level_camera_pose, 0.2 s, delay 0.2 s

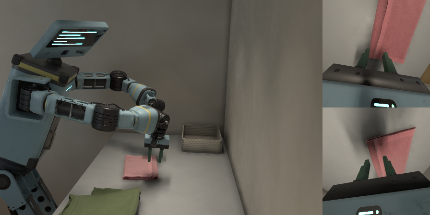R -14 592 1730, -8 97 22, -100 -7 -7, 38. L -24 592 1957, -5 96 -26, -100 -7 -6, 38. Base. Camera 682, 1 20 98, 100 -3 0
R496648683492597522400493493038 L494648739495596474400493494038 B500500500

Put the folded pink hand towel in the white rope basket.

R487645683498598521400500493044 L484645738501597475400500494044
